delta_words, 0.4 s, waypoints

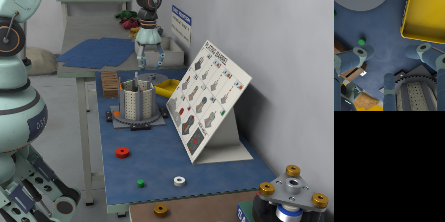R -61 437 1353, -1 100 2, 51 2 -86, 49, tips 0 -32 147, 28 17 147, -28 16 147. Base. Camera 556, 1 43 90, 100 -3 0

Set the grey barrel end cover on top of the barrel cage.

R right 7 down 34 away 97 ccw 28 open 1t500500500i500500500m500500500 B500500500
